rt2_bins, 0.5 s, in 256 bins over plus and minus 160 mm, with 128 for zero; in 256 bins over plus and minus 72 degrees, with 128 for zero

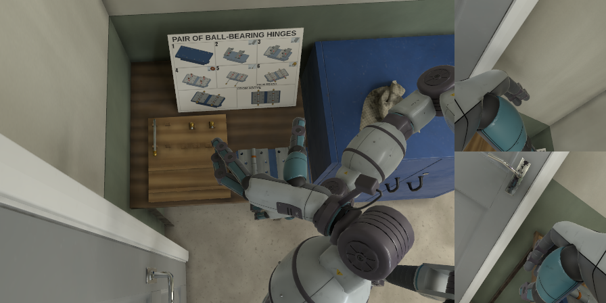R 542 -126 65, 32 10 -94, 90 28 33, 22, tips 22 37 154, 30 79 155, 6 79 154. L 616 -146 707, 43 -82 -37, -85 -51 15, 119, tips 21 14 152, 30 -130 154, 6 -130 154. Base. Camera 602 88 1385, 8 -27 -96, -96 -29 0

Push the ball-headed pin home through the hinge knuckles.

0 138 99 128 128 128 128 206 128 128 128 128 128 128 127 128 128 128 128 128 128 128 128 0 128 128 128 128 128 128 128 128 128 128 128 128
